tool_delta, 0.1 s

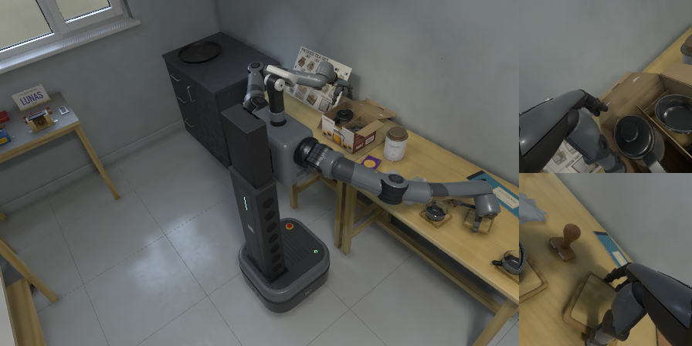R 770 1277 941, 6 100 -4, 67 -1 75, 65, tips 16 -8 123, 29 101 124, 6 45 64, -14 42 57. L 313 1099 1648, -1 100 -1, -86 -1 -50, 91, tips 17 8 123, 28 -99 126, 6 -101 124, -13 -40 66. Base. Camera 2055, -8 69 72, 99 11 0

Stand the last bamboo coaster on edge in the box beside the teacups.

R500509463498504504485t504523503i497476503m500500500r500501500 L527491480493506493481t500488500i499508499m500513500r500500499 B500500500
